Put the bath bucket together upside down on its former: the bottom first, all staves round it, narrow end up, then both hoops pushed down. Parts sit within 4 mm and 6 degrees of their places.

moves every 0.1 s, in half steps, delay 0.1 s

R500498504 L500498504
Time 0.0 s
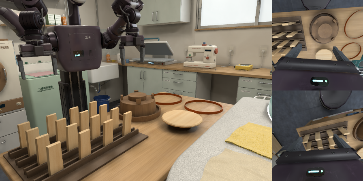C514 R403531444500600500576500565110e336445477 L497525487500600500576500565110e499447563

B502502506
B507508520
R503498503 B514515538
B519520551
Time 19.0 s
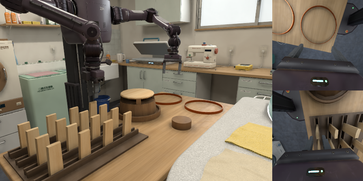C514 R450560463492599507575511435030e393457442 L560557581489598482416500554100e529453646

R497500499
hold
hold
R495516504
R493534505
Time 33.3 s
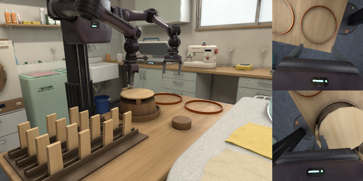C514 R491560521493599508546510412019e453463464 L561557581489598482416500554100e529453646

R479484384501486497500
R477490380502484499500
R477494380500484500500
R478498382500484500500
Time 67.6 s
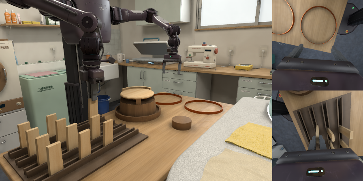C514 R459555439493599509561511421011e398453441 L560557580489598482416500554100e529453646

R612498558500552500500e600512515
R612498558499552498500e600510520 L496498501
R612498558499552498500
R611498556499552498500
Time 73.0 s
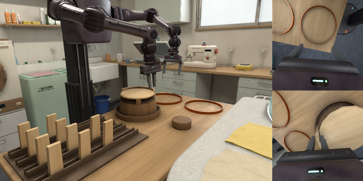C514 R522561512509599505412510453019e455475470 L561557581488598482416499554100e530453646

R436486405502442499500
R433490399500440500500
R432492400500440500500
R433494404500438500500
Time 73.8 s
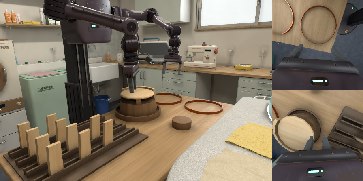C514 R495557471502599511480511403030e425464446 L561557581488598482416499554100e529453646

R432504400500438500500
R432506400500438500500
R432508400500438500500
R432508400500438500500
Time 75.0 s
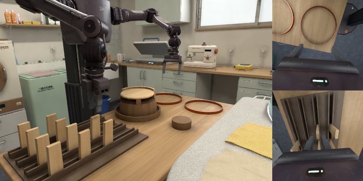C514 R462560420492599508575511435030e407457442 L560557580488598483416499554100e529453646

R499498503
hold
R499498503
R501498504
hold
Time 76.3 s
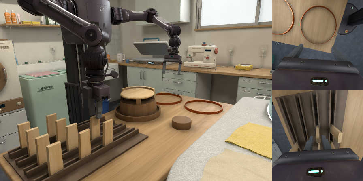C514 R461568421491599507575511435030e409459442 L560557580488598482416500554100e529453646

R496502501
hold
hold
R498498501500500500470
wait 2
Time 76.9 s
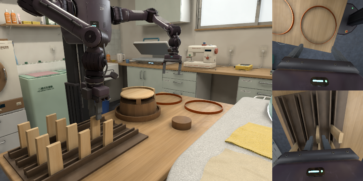C514 R461568421492599507575511435030e409459442 L560557580488598483416499554100e530453646

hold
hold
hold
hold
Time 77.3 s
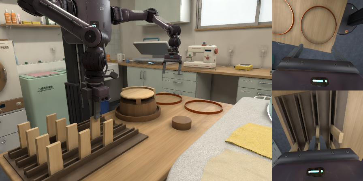C514 R461568421492599507575511435011e409459442 L560557580488598483416499554100e530453646

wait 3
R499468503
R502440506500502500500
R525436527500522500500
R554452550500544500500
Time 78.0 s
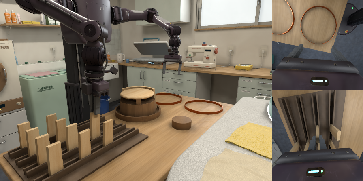C514 R461564421492599507575511435011e407457442 L561557580488598483416499554100e530453646

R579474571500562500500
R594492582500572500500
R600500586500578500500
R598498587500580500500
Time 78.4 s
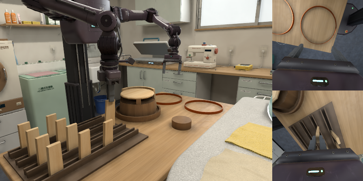C514 R478555435495599509540510409011e414457443 L560557580488598483416499554100e530453646

R596498587499580498500
R597498585499580498500e574522530
R596498583499578498500e583518537
R597498585499578498500e584506545
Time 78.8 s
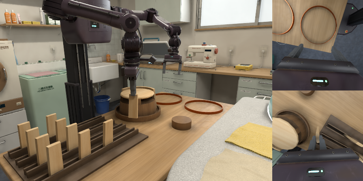C514 R500555454502599510480510403011e429462448 L560557580488598482416500554100e529453646

R595500586500580500500e585510555
R591498587500580500500e585520564
R585500592499580498500e579526571
R573502596499578498500e572522575
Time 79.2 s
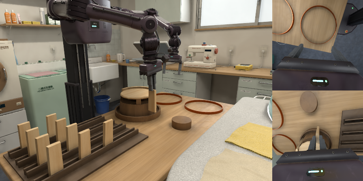C514 R522556473507600507428510432011e447465459 L561557581488598482416499554100e529453646

R533510603499574498500
R493516605499564498500
R474516583500546500500
R473512553502528499500e507512512
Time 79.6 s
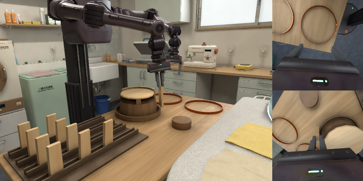C514 R531558496510599501403510479011e457471470 L561557581488598482416499554100e529453646

R484506525502512499500
hold
hold
hold
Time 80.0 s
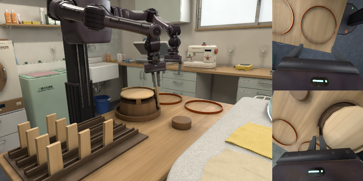C514 R528560503510599501401510492011e457473471 L560557580488598482416500554100e530453646

hold
hold
R493498498
R492498497
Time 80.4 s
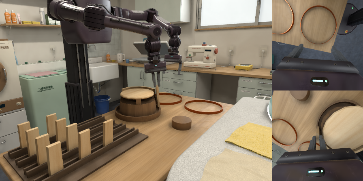C514 R528560503510599501401510492011e457473471 L561557581488598482416499554100e529453646

hold
hold
hold
R489502498493502503500
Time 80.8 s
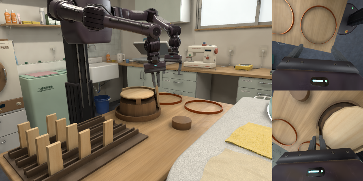C514 R528560503511599501401511492011e456473470 L561557580488598482416499554100e529453646

R482508498488502502500e508492510
R483516500492500501500e510490509
R492520501e508498510
R494520502
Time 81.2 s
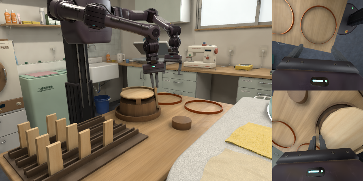C514 R526561503510599496401509492011e457472471 L561557580488598482416499554100e529453646

R494514502
R496510500
R496506500500500500510
R496506500500500500508
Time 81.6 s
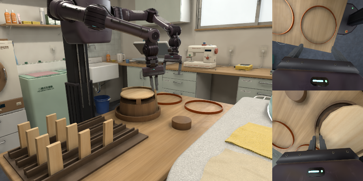C514 R526565503510599495401510492011e458473472 L561557580488598482416499554100e530453646

hold
hold
hold
hold
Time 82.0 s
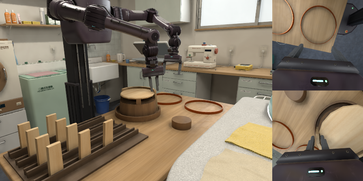C514 R525566503510599495401510492021e458473472 L560557581488598482416500554100e530453645

R496496500
hold
hold
hold
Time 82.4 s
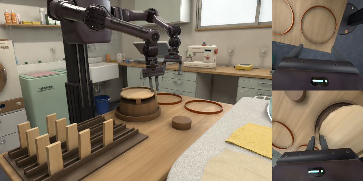C514 R525566503510599495401509492019e457473472 L560557581488598482416500554100e529453646

R492472497500498500500
R485450489500490500511
R468458450502462499500
R448476409502434499500
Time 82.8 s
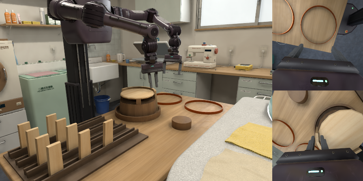C514 R524559501510599496402510485019e456471469 L561557581488598482416499554100e529453646

R439486386503422501500
R438490383503418501500
R439492386503418501500e433462453
R440494388503418501500
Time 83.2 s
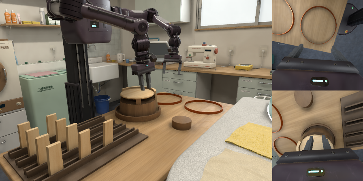C514 R512557479510599503422510438030e439464453 L560557580488598483416500554100e530453646

R440496388501416502500
R437498385501416502500
R438500384501418502500
R438504383501418502500
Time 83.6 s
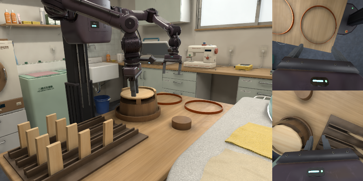C514 R498556451504599510482510402030e427457447 L561557581488598482416499554100e529453646

R438508383501416502500
R438508383499416503500
R439508386499418503500e522514507
R442508394499424503500e527524509
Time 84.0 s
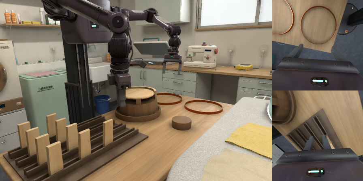C514 R484558424496599510543511410030e426453446 L560557580488598482416500554100e529453646

R453508417499440503500
R470502443498458501500
R484500474498478501500
hold
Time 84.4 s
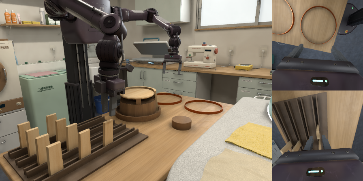C514 R476560408491599507574511434030e430456448 L560557580488598483416500554100e529453646

R497498503
hold
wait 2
R497500503
R498500505
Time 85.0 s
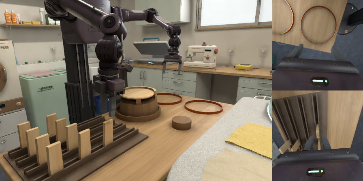C514 R476559408491599507575511435030e430456448 L560557580488598482416499554100e529453646

hold
hold
hold
R494518502501500497500
R495536504
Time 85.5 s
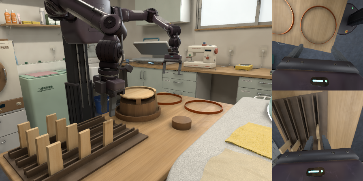C514 R476560408491599507575511435030e430456448 L560557580488598482416499554100e529453646

R493536505
R497524503
R496514501
R496506501
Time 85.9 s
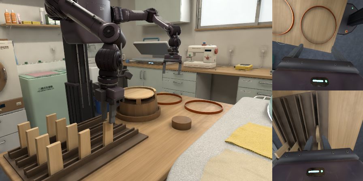C514 R476567408492599507575511435030e431461448 L560557580488598483416499554100e529453646

R495502504
hold
R496498501
R498498501500500500470
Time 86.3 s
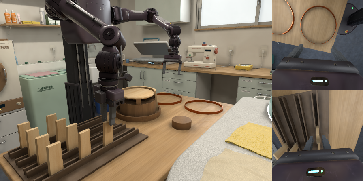C514 R475568409492599507575511435030e431462448 L560557580488598482416500554100e529453646

hold
hold
hold
hold
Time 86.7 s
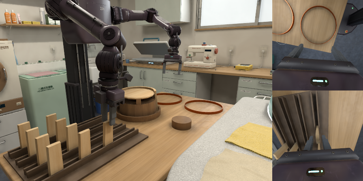C514 R476568408492599507575511435030e431462449 L561557580488598482416499554100e529453646

hold
hold
hold
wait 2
R496468501
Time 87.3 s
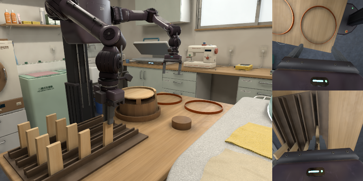C514 R476568408492599507575511435011e431462449 L560557580488598482416499554100e529453646

R498438505499502498500
R509436524500522500500
R526452546502544499500
R544472564500562500500
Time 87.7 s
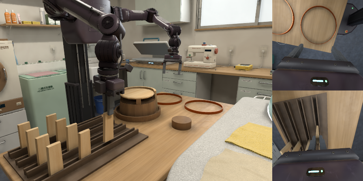C514 R476560409493600507573510433011e427455447 L561557580488598483416499554100e529453646

R551492577501574502500
R555500582503578501500
R557498581502580499500
R554498580499582498500
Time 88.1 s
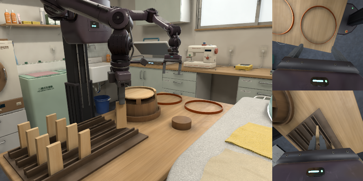C514 R488555426497599511525511404011e427456446 L561557580488598482416499554100e529453646

R554498580499582498500
R556498579500580500500
R556498579500580500500
R556498579500582500500
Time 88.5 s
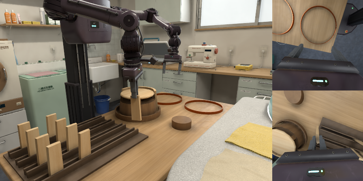C514 R501555444504599510464510407011e429461447 L560557580488598482416500554100e529453646

R555498577502582499500
R554498578502580499500
R554500578500580500500
R552500579500580500500
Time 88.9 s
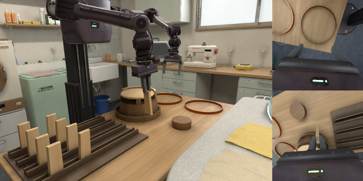C514 R514555461509599506417511446011e437466452 L561557580488598482416499554100e529453646

R548502585500580500500e557520547
R533510592500578500500e555518549
R520516597500570500500e551510549
R509514578500552500500e539506541
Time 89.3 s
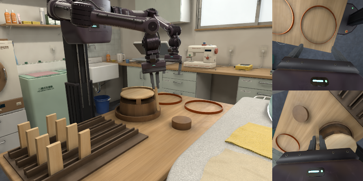C514 R525556480510599500401510503011e448471461 L561557581488598482416499554100e529453646

R500510551500534500500e529502530
R497506525502516499500e515502516
Re507498506
hold
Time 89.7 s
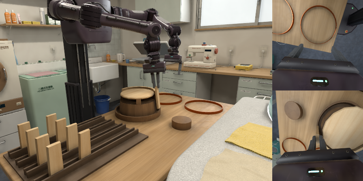C514 R527559493510599497405510530011e454472467 L561557581488598482416499554100e529453646

R497498499
hold
hold
hold
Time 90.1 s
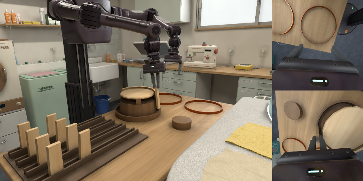C514 R527559493510599497405510530011e454471467 L561557580488598482416499554100e529453646

hold
R497498497500502500500
hold
hold
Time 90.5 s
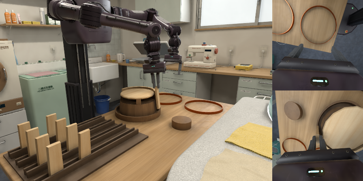C514 R527559492510599497406510531011e454471467 L561557580488598482416500554100e529453646

hold
R488504502
R481512505499498498500
R484520504
R490524502
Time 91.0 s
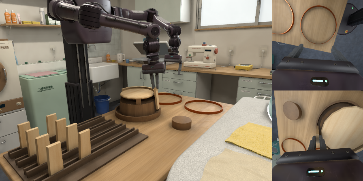C514 R525560493510599497405511530011e453472466 L561557581488598482416499554100e529453646

R494520502
R496514501
R496510501
R496506501500500500510
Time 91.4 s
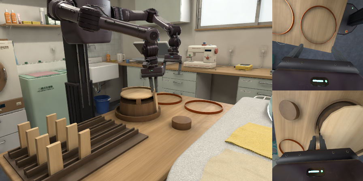C514 R524565494510599497405511530011e453475467 L561557580488598482416499554100e529453646

R496500500500500500508
hold
hold
hold
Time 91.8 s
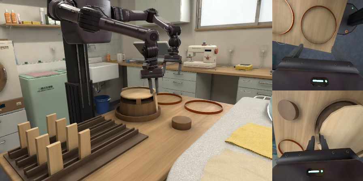C514 R524566494510599497405511530021e453475467 L561557580488598482416499554100e529453646

hold
hold
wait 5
R490474497
R479450489500502500511e490472480
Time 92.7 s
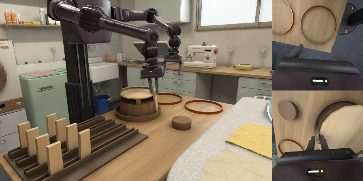C514 R524566494510599497405511530019e453475467 L561557580488598482416499554100e529453646

R448456460501506502500e466462457
R415478430502510506500e441464441
R401490416504512505500e422474438
R398492413504512505500
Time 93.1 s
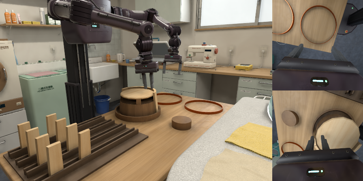C514 R517558488509600497406510533023e444468457 L561557581488598482416499554100e529453646

R398494413503512507500
R400494414503512507500
R401496416503512507500
R399498417503512507500
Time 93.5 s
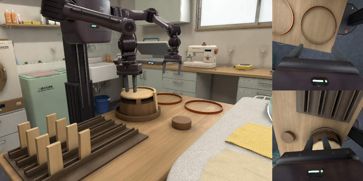C514 R492557466504600499410504543030e422465445 L560557580488598482416499554100e529453646

R399500415502512506500
R398502413502512506500e417486491
R399504415505512507500e424486497
R402506413505512507500e434490502
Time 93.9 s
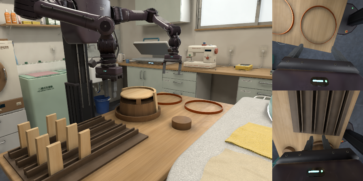C514 R470557447499600501414499552030e401462442 L560557580488598482416499554100e530453646

R401508416502512506500
R401508416502512506500
R402510418504512505500
R410508423504512505500
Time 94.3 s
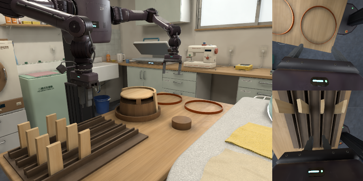C514 R448559427495600504420494559030e386461443 L560557580488598482416500554100e530453646

R429506439502508506500
R452502459501506504500
R476500481
hold
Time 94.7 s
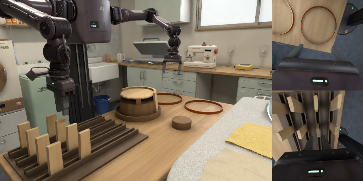C514 R432560413492599507424489564030e380461444 L560557580488598483416500554100e530453646

R499498503
hold
hold
hold
hold
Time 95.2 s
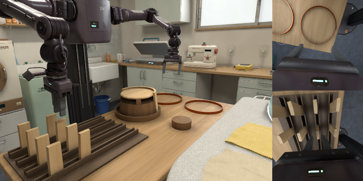C514 R431560413492599507424489565030e380461444 L560557580488598483416499554100e530453646

R501498504
hold
hold
R499500503
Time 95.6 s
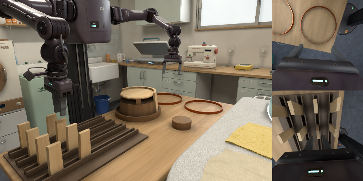C514 R432560413492599507424489565030e380461444 L560557580488598483416499554100e530453646

hold
R497508503
R495524504
R493532505
R493528505
